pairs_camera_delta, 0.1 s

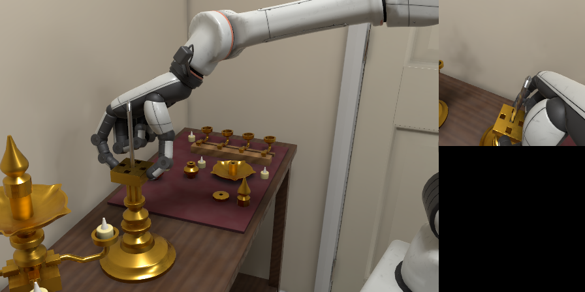R -161 47 873, -9 99 4, -95 -10 30, 37, tips 21 25 167, 22 103 160, 9 64 89, -14 61 79, -31 59 72. Base. Camera 1345, 2 -91 -42

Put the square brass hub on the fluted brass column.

position x=+1 y=-5 z=-1 grip=+2 thumb thumb_x=-1 thumb_y=-2 thumb_z=+6 index index_x=-1 index_y=+1 index_z=+5 middle middle_x=+0 middle_y=+0 middle_z=+0 ring ring_x=-1 ring_y=+0 ring_z=+0 little little_x=+1 little_y=+0 little_z=+0 | base forward=+0 left=+0 turn_left=+0.0
